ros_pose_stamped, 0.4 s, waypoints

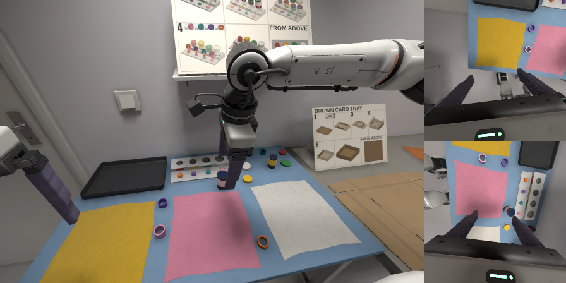R 423 -206 209, 20 -2 -98, 93 -31 19, 100. L 398 189 240, 0 0 -100, 0 -100 0, 128. Base. Head -25 32. Camera 151 -38 489, 77 -36 -53, -42 -91 0
right_pose: {position: {x: 0.4231, y: -0.2055, z: 0.2086}, orientation: {x: 0.806, y: 0.584, z: 0.073, w: 0.068}}
right_gripper: {position: 0.1000}
left_pose: {position: {x: 0.3984, y: 0.1891, z: 0.2398}, orientation: {x: 1.000, y: 0.001, z: 0.000, w: 0.000}}
left_gripper: {position: 0.1280}
base: {forward: 0.0000, left: 0.0000, turn_left: 0.000}
head: {pan: -0.434, tilt: 0.558}

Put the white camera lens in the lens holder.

right_pose: {position: {x: 0.4477, y: -0.2203, z: 0.1858}, orientation: {x: 0.916, y: 0.376, z: 0.119, w: 0.075}}
right_gripper: {position: 0.0950}
left_pose: {position: {x: 0.3983, y: 0.1890, z: 0.2402}, orientation: {x: 1.000, y: 0.001, z: 0.000, w: 0.000}}
base: {forward: -0.0001, left: 0.0000, turn_left: 0.000}
head: {pan: -0.432, tilt: 0.561}
